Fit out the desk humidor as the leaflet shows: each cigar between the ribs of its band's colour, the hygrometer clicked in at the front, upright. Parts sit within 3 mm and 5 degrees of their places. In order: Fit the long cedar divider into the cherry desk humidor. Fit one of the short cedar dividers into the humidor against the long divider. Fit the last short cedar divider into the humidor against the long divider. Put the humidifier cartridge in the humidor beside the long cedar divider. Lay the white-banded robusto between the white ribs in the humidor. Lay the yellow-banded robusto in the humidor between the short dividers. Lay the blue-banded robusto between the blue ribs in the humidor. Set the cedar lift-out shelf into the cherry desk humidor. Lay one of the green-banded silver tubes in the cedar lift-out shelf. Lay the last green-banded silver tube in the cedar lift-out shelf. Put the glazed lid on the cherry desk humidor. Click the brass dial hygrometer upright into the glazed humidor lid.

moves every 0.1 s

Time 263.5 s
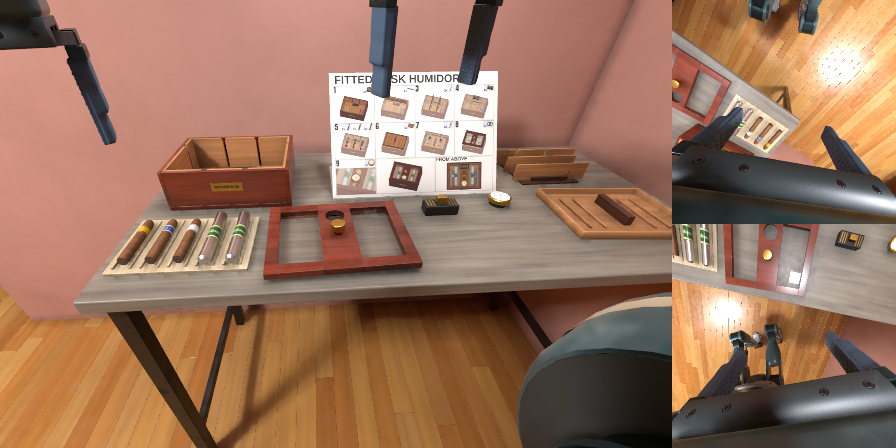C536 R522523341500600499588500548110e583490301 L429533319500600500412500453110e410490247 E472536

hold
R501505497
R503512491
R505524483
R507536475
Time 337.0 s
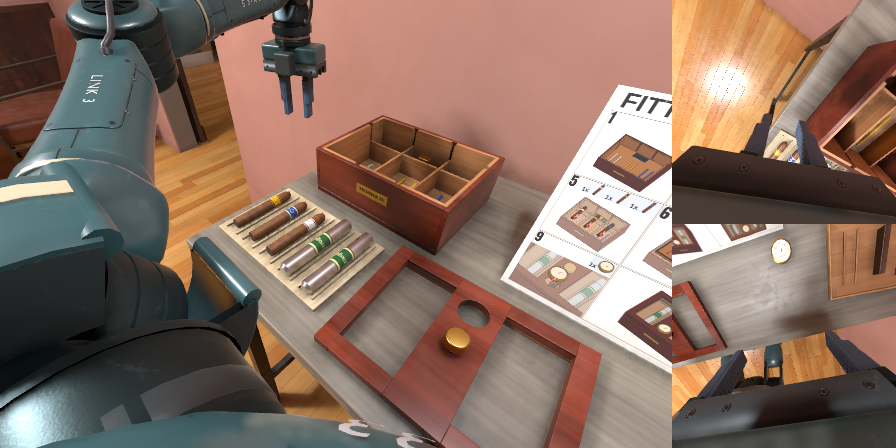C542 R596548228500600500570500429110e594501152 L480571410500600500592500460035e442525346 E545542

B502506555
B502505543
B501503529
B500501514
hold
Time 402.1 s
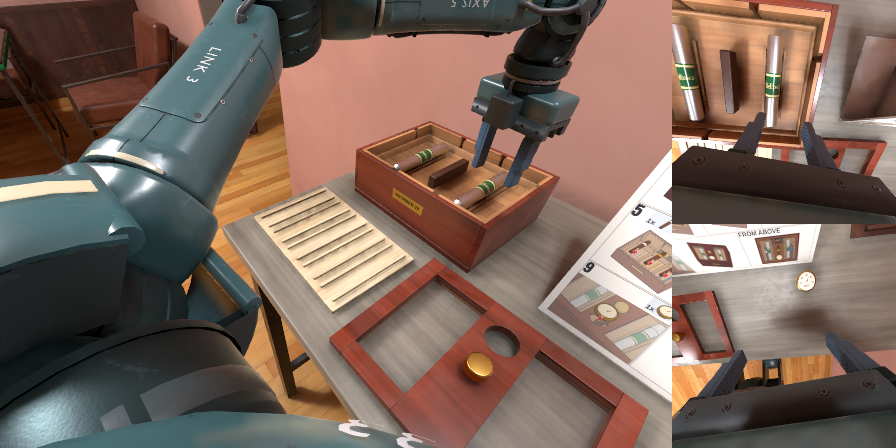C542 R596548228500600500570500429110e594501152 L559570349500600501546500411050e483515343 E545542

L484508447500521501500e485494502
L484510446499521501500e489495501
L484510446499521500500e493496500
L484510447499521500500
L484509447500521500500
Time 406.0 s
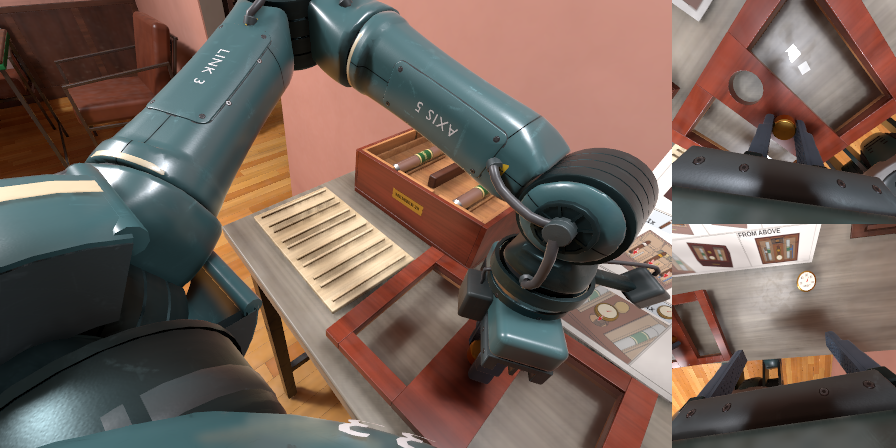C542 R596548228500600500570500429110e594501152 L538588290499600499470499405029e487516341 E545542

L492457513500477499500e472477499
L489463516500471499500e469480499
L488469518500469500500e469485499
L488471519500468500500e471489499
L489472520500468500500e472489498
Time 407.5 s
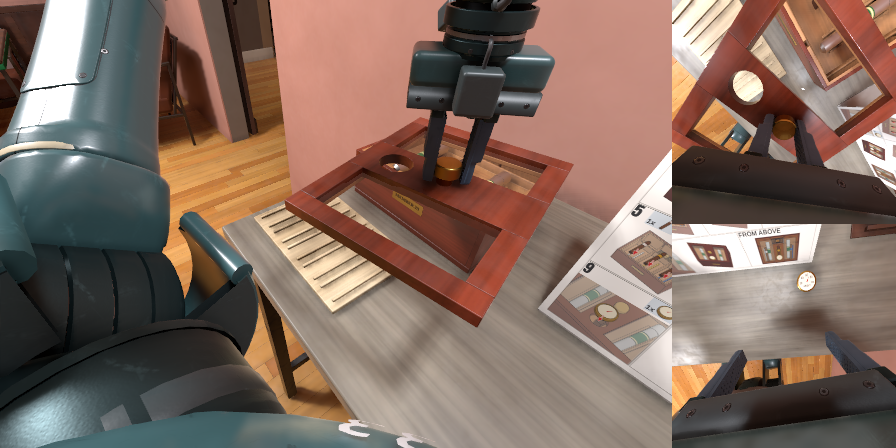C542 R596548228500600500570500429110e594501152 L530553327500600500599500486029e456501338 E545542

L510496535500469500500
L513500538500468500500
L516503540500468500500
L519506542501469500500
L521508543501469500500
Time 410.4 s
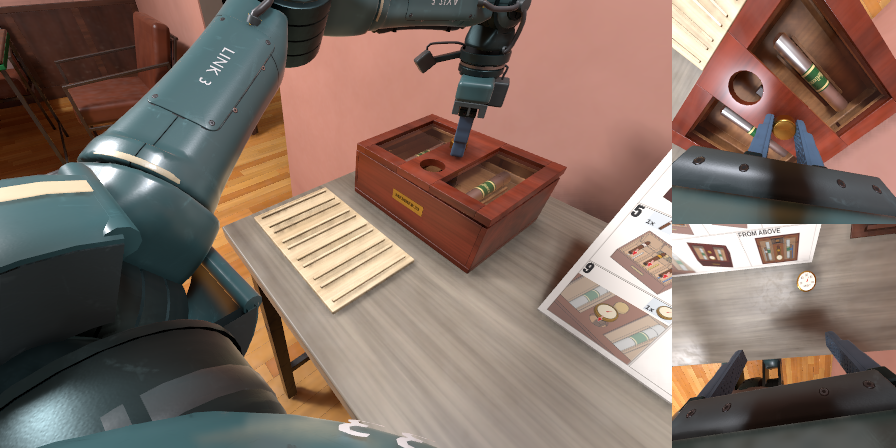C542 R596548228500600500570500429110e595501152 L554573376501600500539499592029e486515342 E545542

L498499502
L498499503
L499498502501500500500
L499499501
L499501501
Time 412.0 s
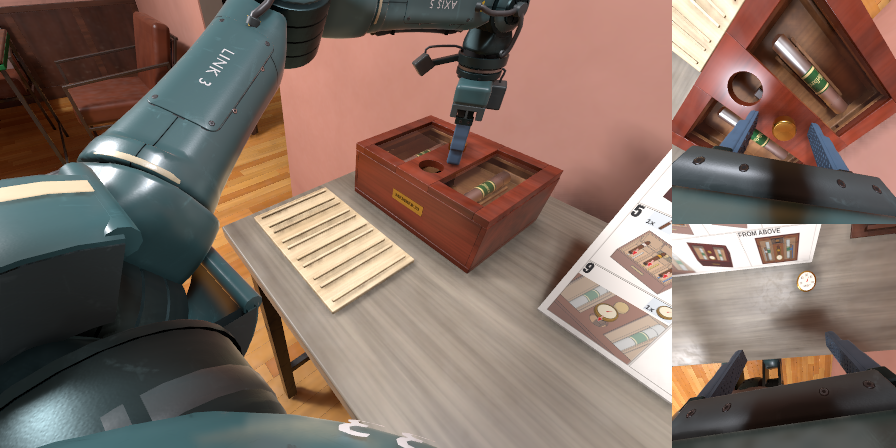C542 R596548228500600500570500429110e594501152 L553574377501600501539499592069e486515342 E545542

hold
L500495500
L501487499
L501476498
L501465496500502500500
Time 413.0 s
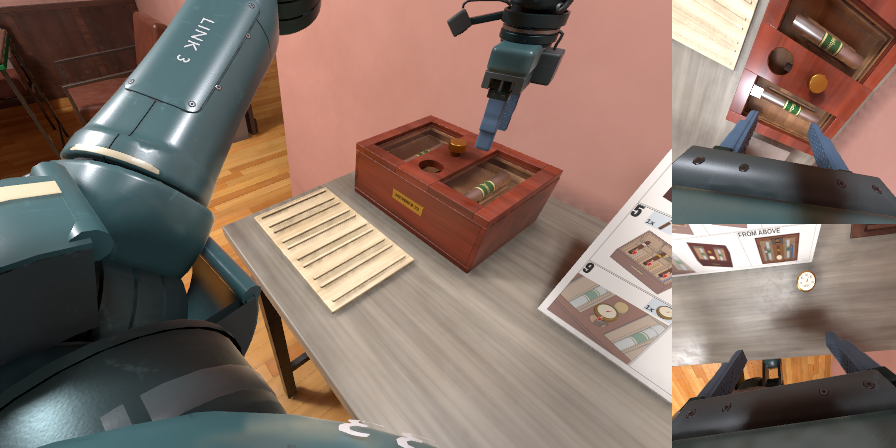C542 R596548228500600500570500429110e594501152 L558559357501600501565499576069e485507338 E545542

L513502451500523500500e504491493
L514503450500523501500
L513503450499522501500
L513503452499522500500
L512502455500521500500
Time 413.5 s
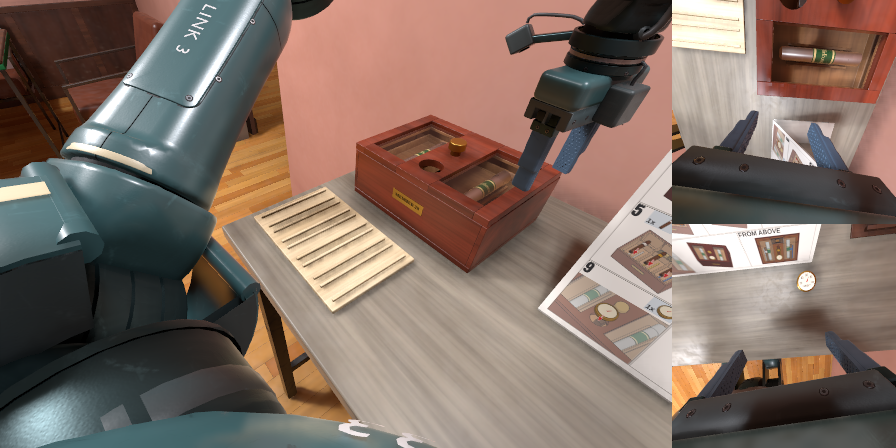C542 R596548228500600500570500429110e594501152 L565560332501600501590499544069e489503334 E545542

L511502462500517500500
L508501472499512500500
L504501484499508500500
L502500493
hold
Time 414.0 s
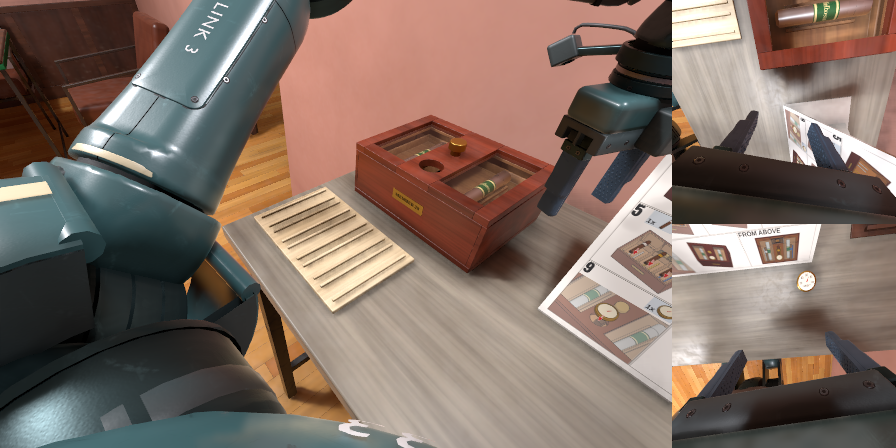C542 R596548228500600500570500429110e594501152 L568560321500600501596499528069e493502332 E545542

hold
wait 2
B500499499
B498496495
B496491486
L500500499 B493485476
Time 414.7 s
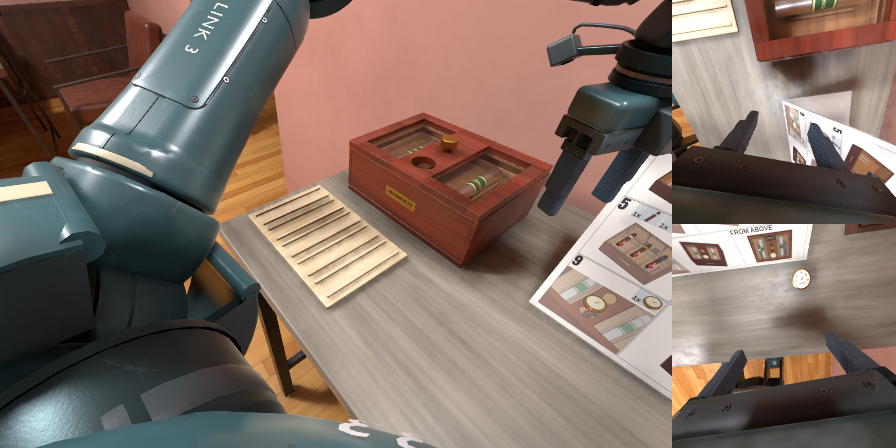C542 R596548228500600500570500429110e595501154 L568560321501600500596499529069e492502332 E545542

B490478466
B486473458
B484469451
B483466448
B483465446
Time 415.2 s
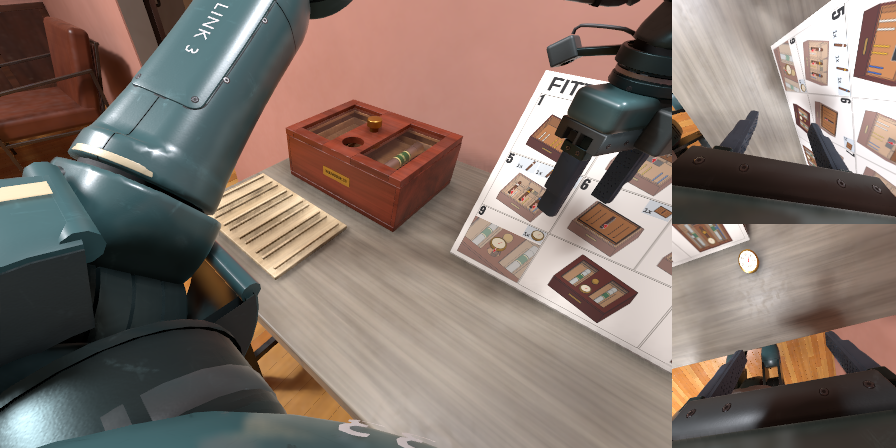C542 R596548228500600500570500429110e595501156 L568560321500600500596500529069e490503334 E545542

B483465446
B483467448
B484470452
B487474458
B490478466
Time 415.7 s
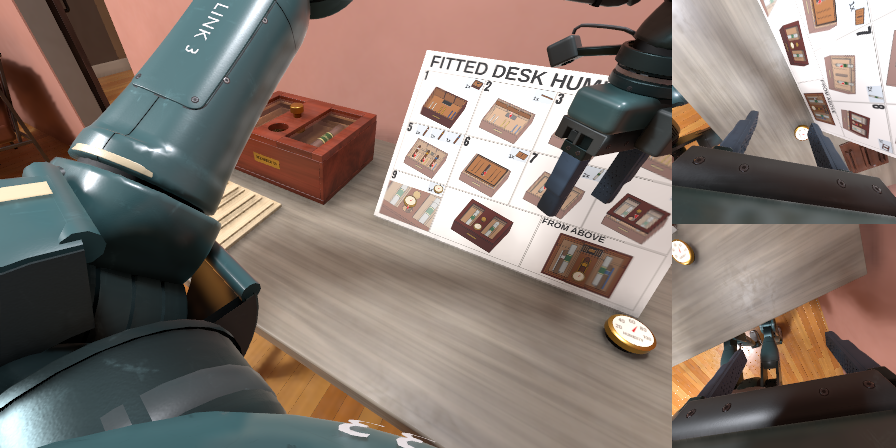C542 R596548228500600500570500429110e595501155 L568560321500600501596500529069e491503333 E545542

B493484476
B496491486
hold
hold
hold
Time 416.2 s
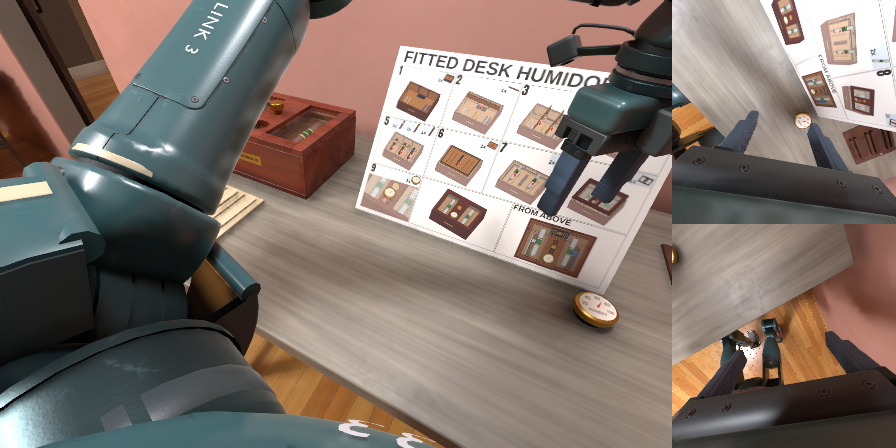C542 R596548228500600500570500429110e594501152 L568560321500600500596499529069e493502332 E545542

hold
hold
L506507497500502500500
L514514494500505500500
L525525490500509500500
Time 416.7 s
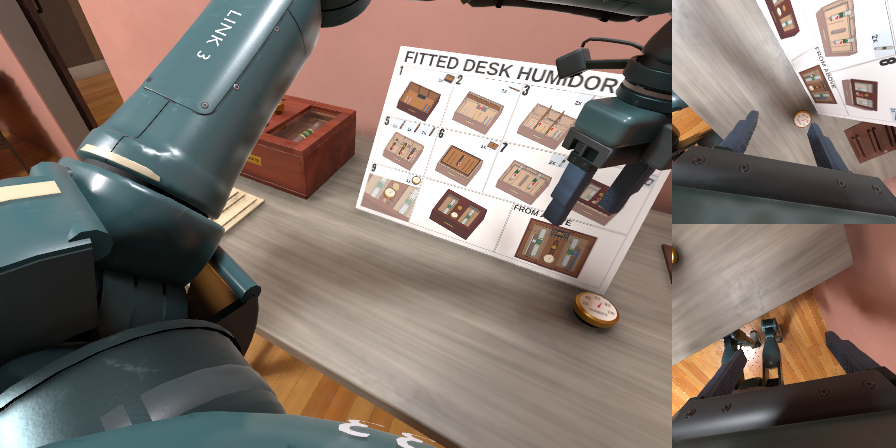C542 R596548228500600500570500429110e594501152 L572564320501600500597499524069e496504331 E545542

L532532486500511500500
L536538484500513500500
L537539484500513500500
L531538486500511500500
L523535490500509500500
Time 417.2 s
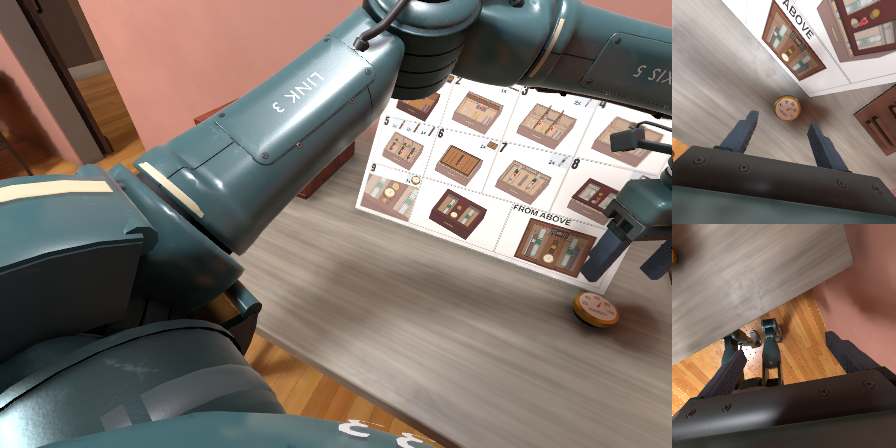C542 R596548228500600500570500429110e594501152 L589584312500600500600500503069e514517324 E545542

L513527495
L505518498
L501509500
hold
hold
hold
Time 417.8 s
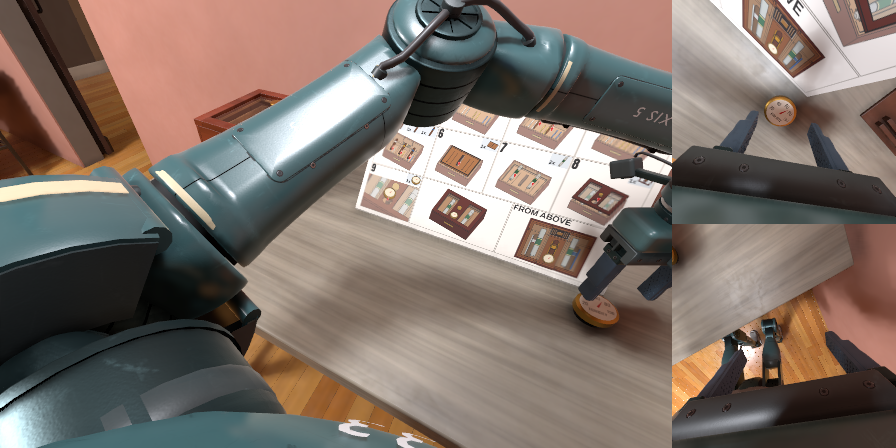C542 R596548228500600500570500429110e594501152 L591590311500600500600500500069e518522323 E545542

hold
hold
hold
L499500500
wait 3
L498506500
L496513500
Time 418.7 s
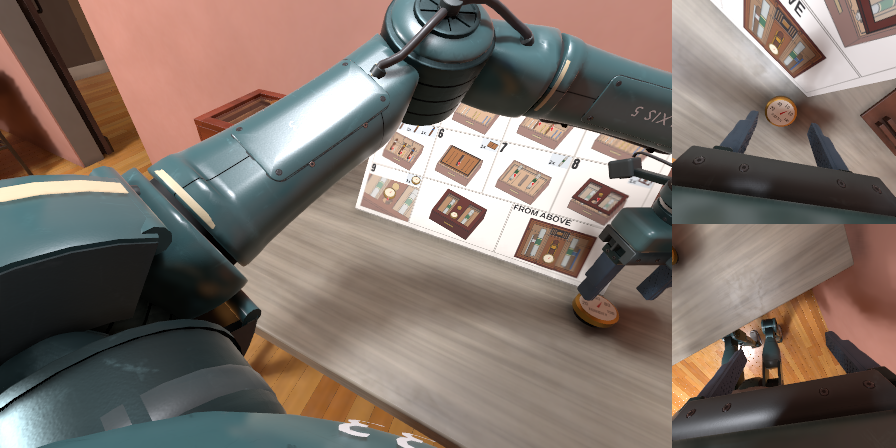C542 R596548228500600500570500429110e594501152 L591591311500600500600500500069e518522323 E545542

L496519500501500500500
L498520499
L499516499
L500510500
hold
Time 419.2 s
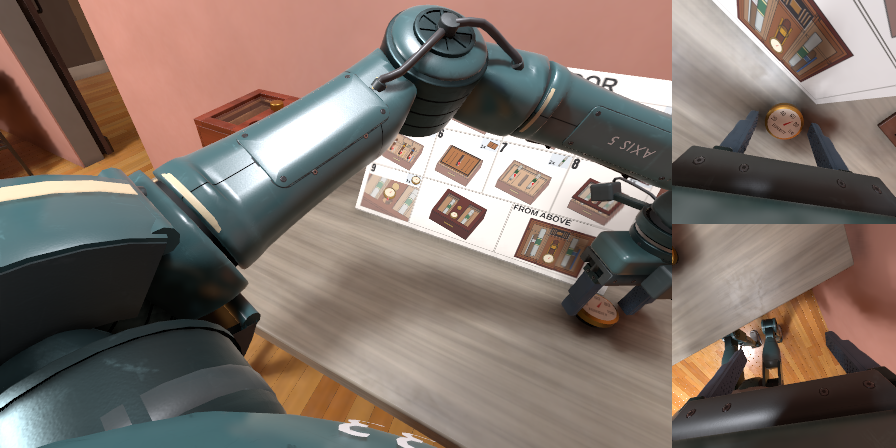C542 R596548228500600500570500429110e594501152 L590599311500600501600500500069e518525324 E545542

hold
L500500500
hold
L499500500500500500460
L499500500500500500460
L500500500500500500460
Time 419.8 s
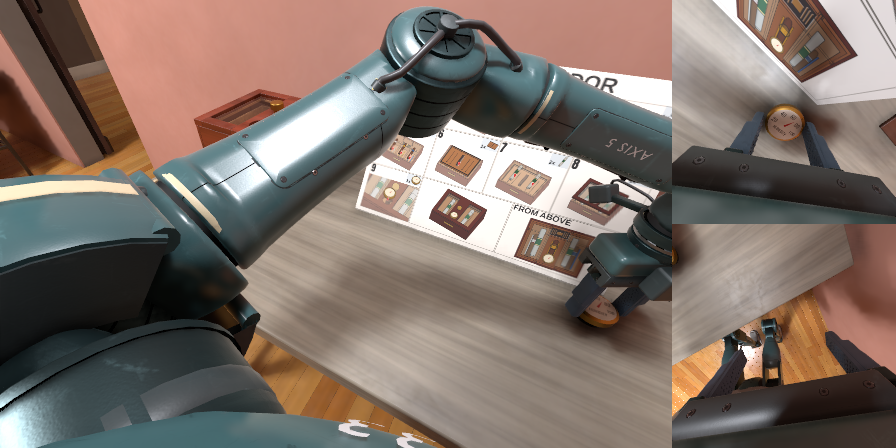C542 R596548228500600500570500429110e594501152 L590600311500600501600500500051e518526324 E545542

L500500500500500500460
L500500500500500500490
L500500500500500500490
L500499500500500500490
L500492500
L499482501
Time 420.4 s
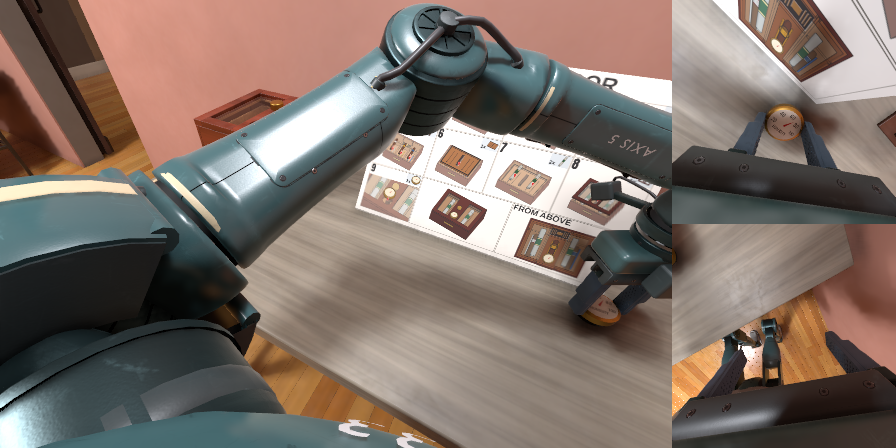C542 R596548228500600500570500429110e594501152 L590597311500600501600500500050e518525324 E545542

L493471506
L484465512
L472469520
L462478527
L457482532
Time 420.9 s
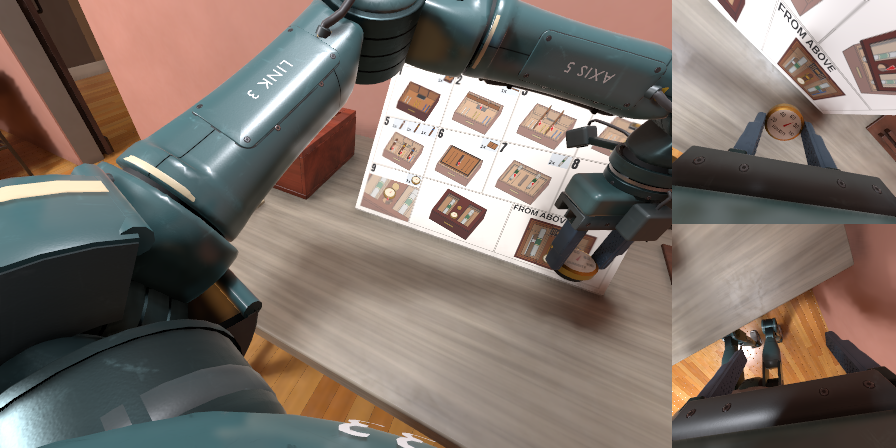C542 R596548228500600500570500429110e594501152 L577583321501600501600499500050e506516332 E545542

L456483533e454486522
L456483532e454487518
L456483531e454490515
L456483532
L456483533
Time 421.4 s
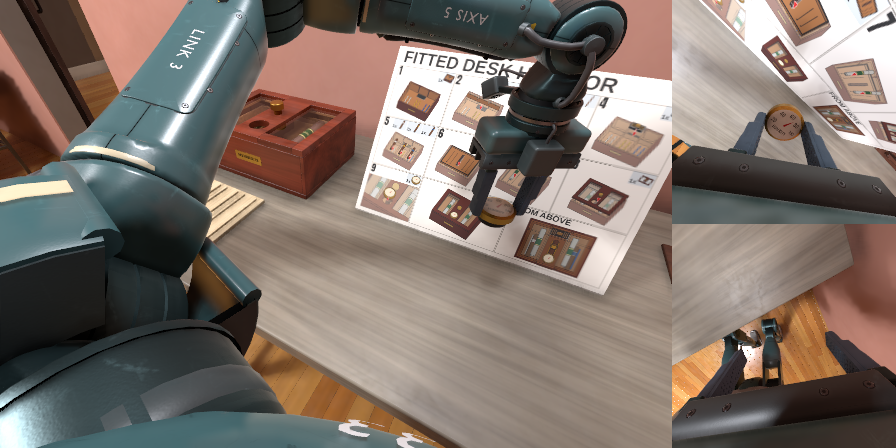C542 R596548228500600500570500429110e594501152 L554574338501600501600499500050e481510341 E545542

L456484532
L456485532
L456486532
L456487533
L455488533e461505500
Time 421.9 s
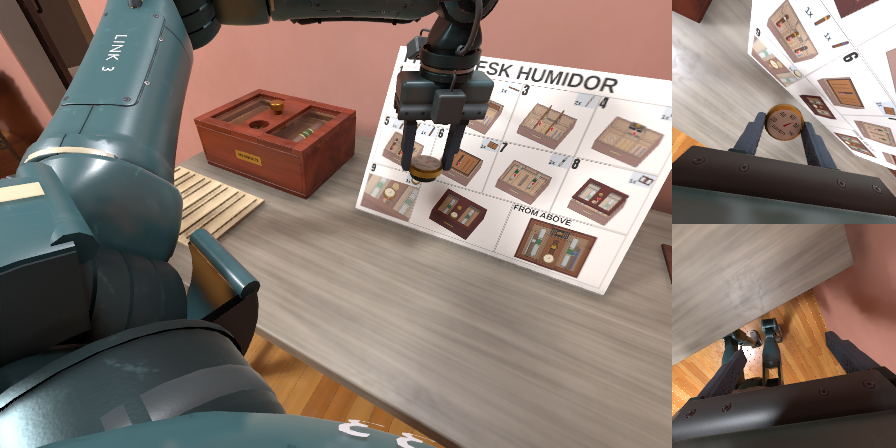C542 R596548228500600500570500429110e594501152 L531567355501600501600499500050e458512345 E545542

L455490533e463506498
L455492533500501500500e465509497
L455493533
L455494533
L454496534
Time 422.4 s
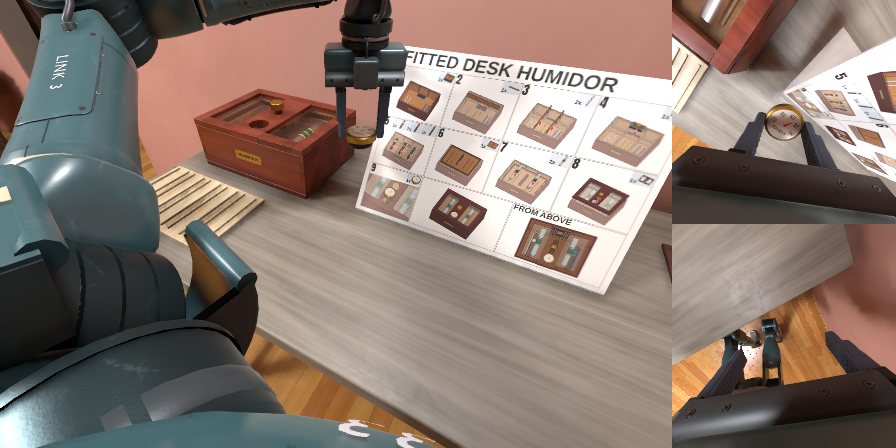C542 R596548228500600500570500429110e594501152 L507562372501600500600499499050e439517343 E545542

L454498534
L454498534
L455499533
L455499533e486507496
L455499534e489505496
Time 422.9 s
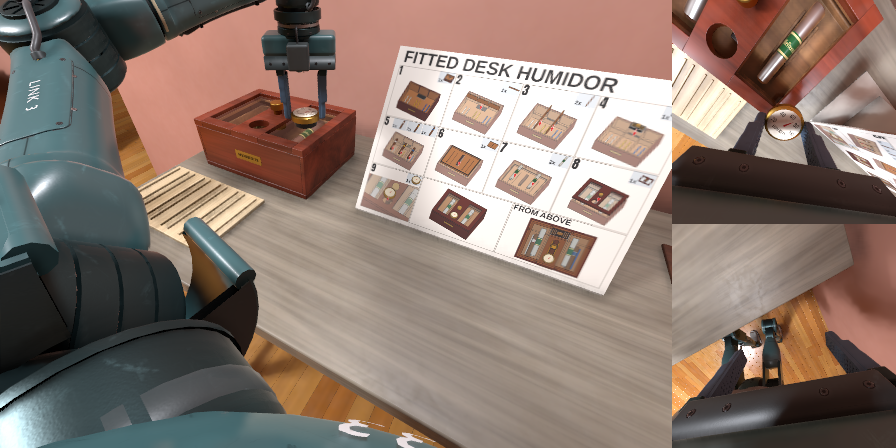C542 R596548228500600500570500429110e594501152 L483562390501600500600499499050e429524341 E545542

L454499534e493504498
L454500533e497503500
L456501532e500499500
L463506528e503502503
L471511522e502503502
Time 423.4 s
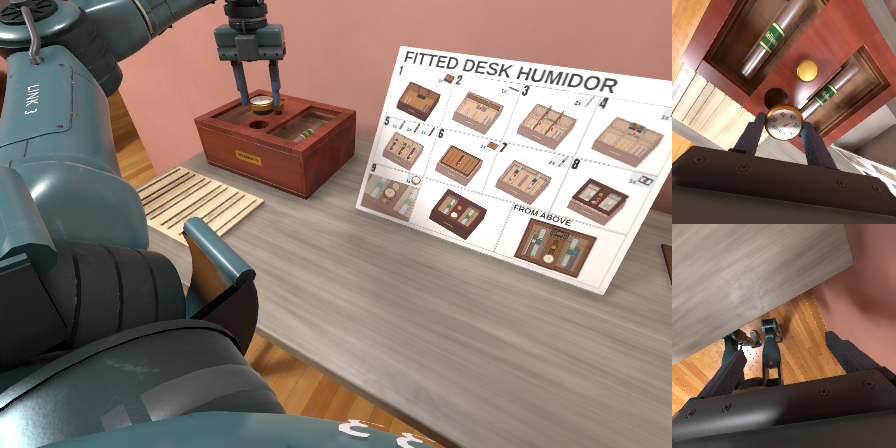C542 R596548228500600500570500429110e594501152 L461563406501600500600499499050e427525341 E545542

L484515512
L495512505
L500507501
L501503500
hold
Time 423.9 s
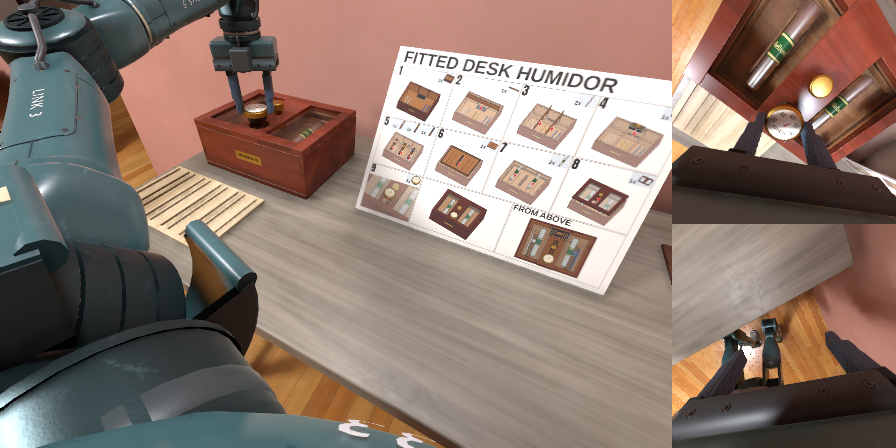C542 R596548228500600500570500429110e594501152 L458568408500600501600500499050e427527341 E545542

hold
hold
L501504500500499501500
L501508500
L501510500
L500510500
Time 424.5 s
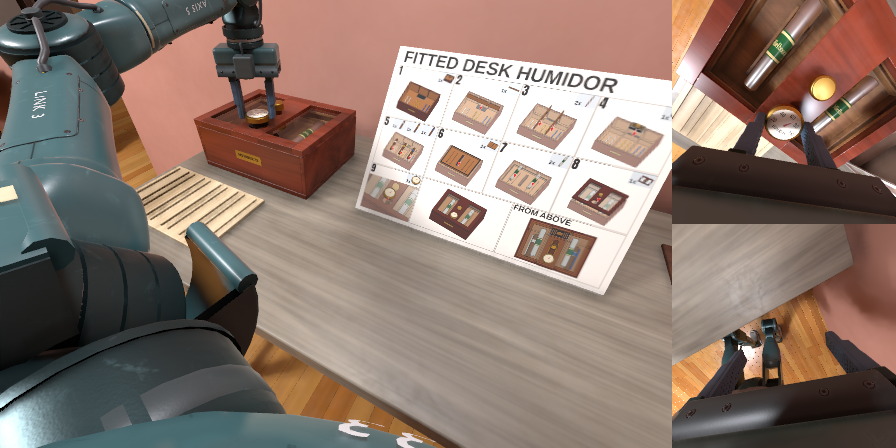C542 R596548228500600500570500429110e594501152 L459571408499600501600501500050e427528341 E545542

L500511499
L500512500
L500512500
L500514500
L500515500
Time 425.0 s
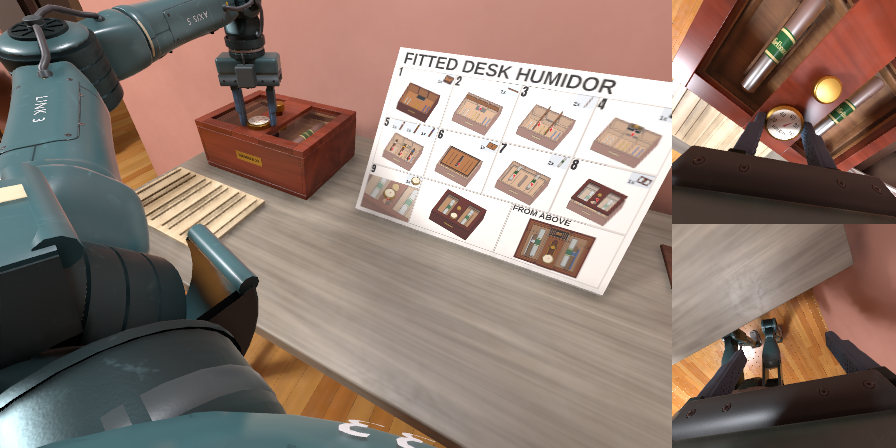C542 R596548228500600501570500429110e594501153 L459574409499600502600501500050e426530341 E545542

L500514500498500500500
hold
L500513500
L500508500
L500503500
L500502500
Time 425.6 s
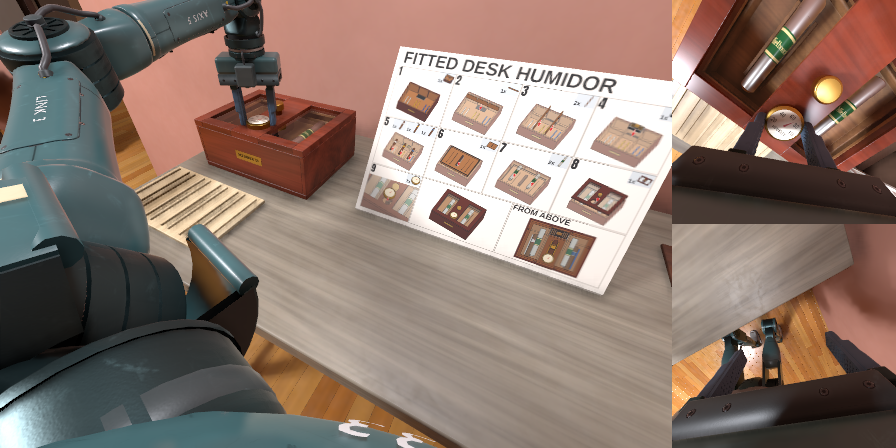C542 R596548228500600500570500429110e594501153 L459574408499600501600501500050e426529341 E545542

hold
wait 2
L500500500
L500497500
hold
L500496500
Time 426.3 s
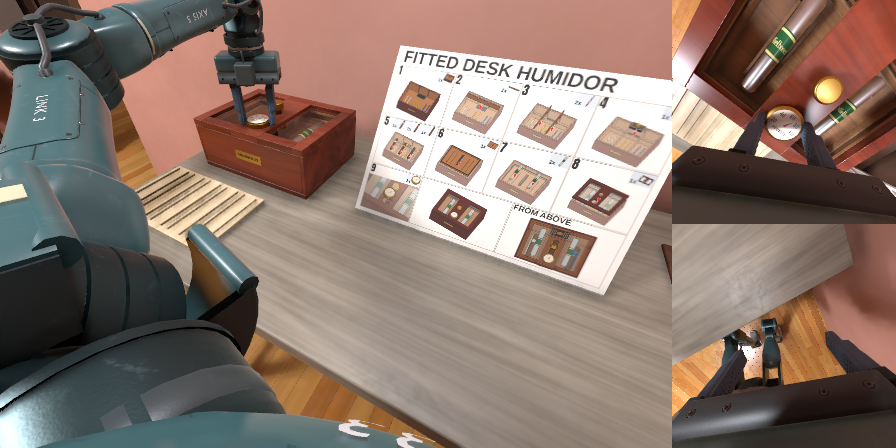C542 R596548228500600500570500429110e594501152 L458574408499600500600501500050e426529341 E545542

hold
hold
hold
L500500500
L500502500
L500502500
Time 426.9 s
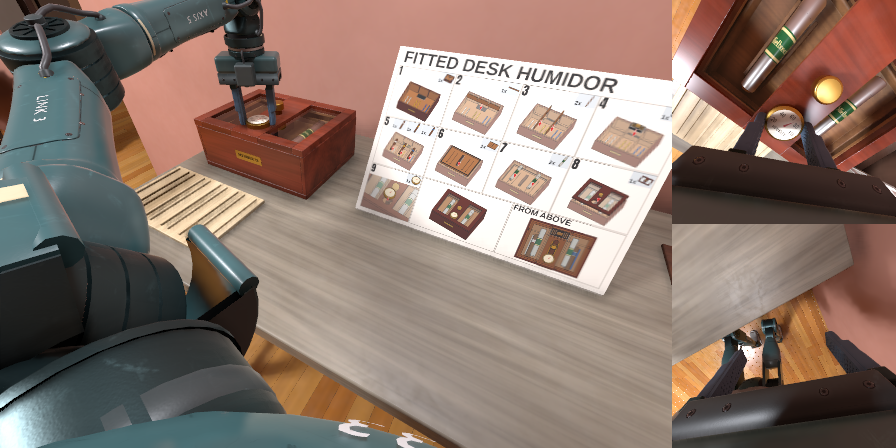C542 R596548228500600500570500429110e594501152 L459574408500600501600500500050e426529341 E545542

hold
hold
L500501500500500500516
hold
hold
hold
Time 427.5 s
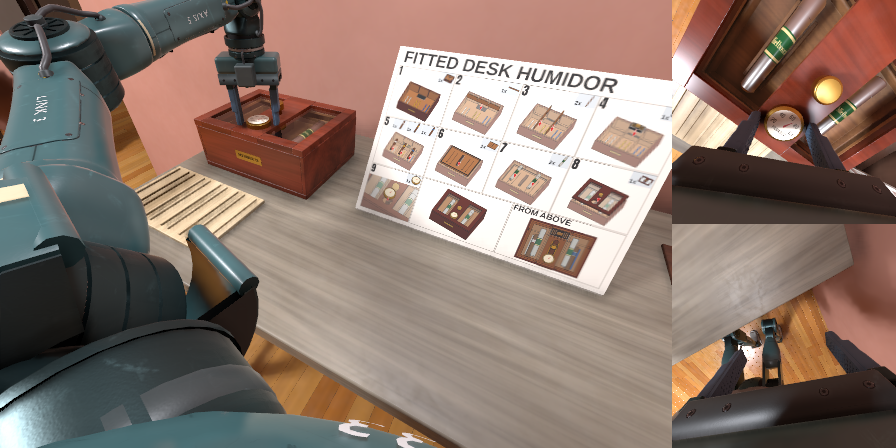C542 R596548228500600500570500429110e594501152 L459574408499600501600501500066e426529341 E545542

hold
hold
L500496500
L500489500
L501478498
L501468494
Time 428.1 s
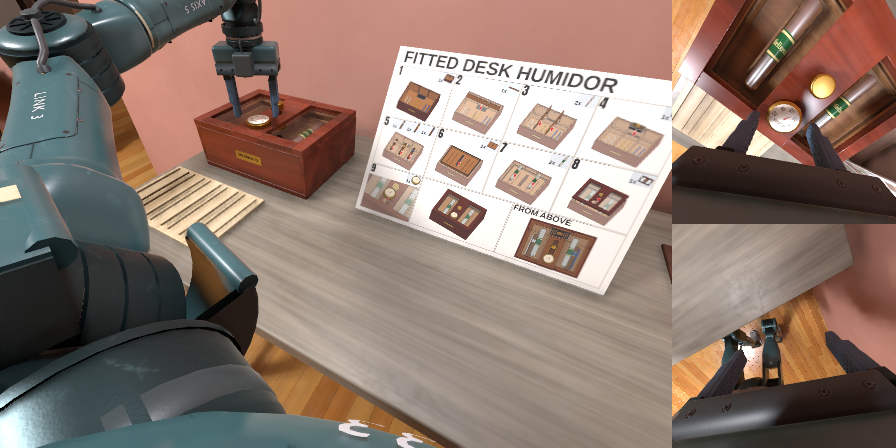C542 R596548228500600500570500429110e594501152 L459568407500600500600500500066e426528341 E545542

L501462488
L501460480
L500462475
L500465474
L500472478e494493495
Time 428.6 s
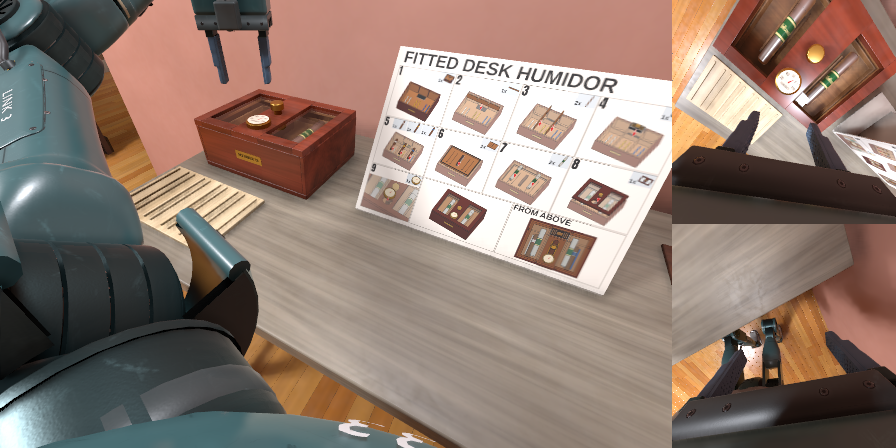C542 R596548228500600500570500429110e594501152 L459548396500600501600500500066e423525338 E545542

L501479484e496488494
L501488491e498490496
L500495496e499494498
hold
hold
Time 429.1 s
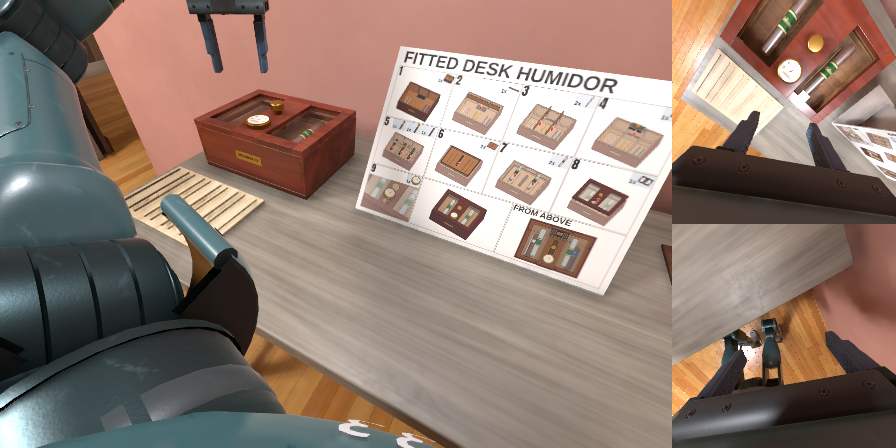C542 R596548228500600500570500429110e594501152 L459544393499600501600501500066e422522336 E545542

hold
hold
hold
hold
hold
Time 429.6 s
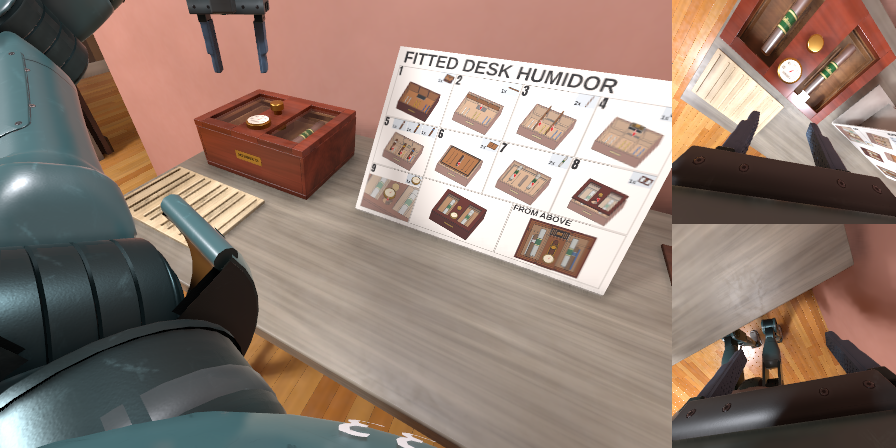C542 R596548228500600500570500429110e594501152 L459544393499600501600501500066e422522336 E545542

hold
hold
hold
hold
hold
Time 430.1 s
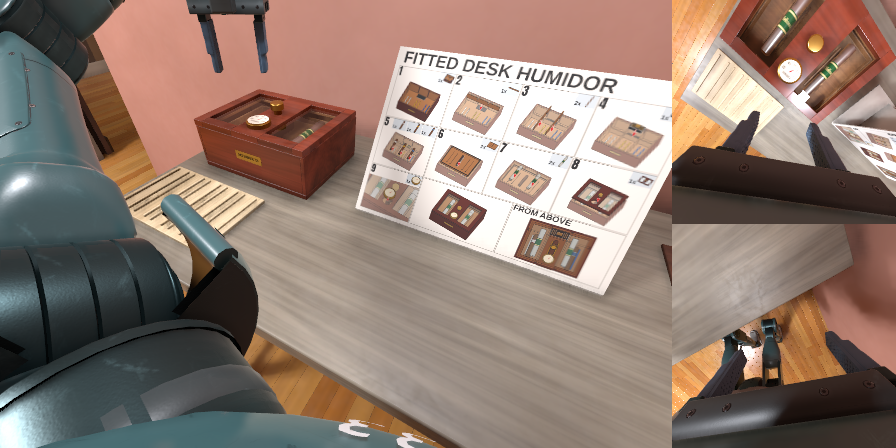C542 R596548228500600500570500429110e594501152 L459544393499600501600501500066e422522336 E545542

done
